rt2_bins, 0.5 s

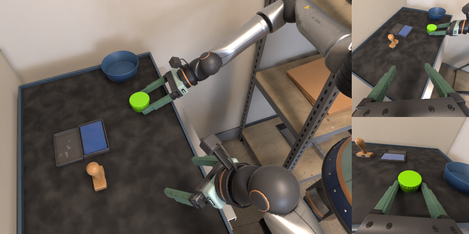R 505 -511 13, 91 -6 -42, -6 -100 0, 61. L 491 -180 128, 37 -60 -71, -85 -52 0, 80. Camera 568 70 665, -16 -59 -79, -94 33 -5

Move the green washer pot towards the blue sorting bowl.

0 122 128 138 127 127 128 1 128 128 128 128 128 128 0
